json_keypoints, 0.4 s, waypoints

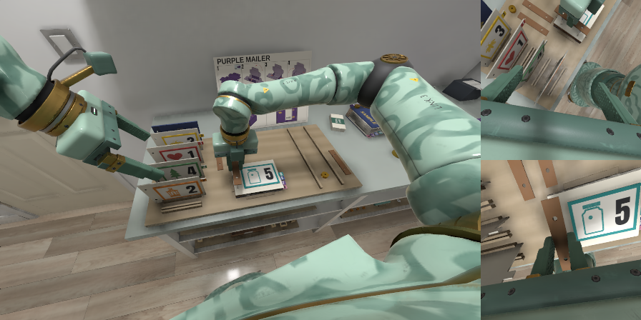R 432 -118 112, -1 2 -100, -22 -98 -2, 21. L 416 68 266, 8 -46 -88, -99 -17 0, 110. Base. Head -21 51. Camera 154 -27 505, 58 -22 -78, -36 -93 0
{"right": {"points": [433.2, -120.0, 231.7, 436.8, -97.7, 112.1, 427.9, -137.7, 111.4]}, "left": {"points": [406.1, 123.4, 372.5, 351.8, 57.2, 266.3, 479.9, 79.3, 266.5]}, "base": [0.0, 0.0, 0.000], "head": [-0.366, 0.894]}

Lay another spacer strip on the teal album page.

{"right": {"points": [430.3, -117.6, 227.2, 432.2, -105.8, 107.4, 428.4, -125.4, 107.1]}, "left": {"points": [406.1, 123.2, 372.5, 351.8, 56.9, 266.3, 479.9, 79.1, 266.5]}, "base": [0.1, 0.0, 0.000]}
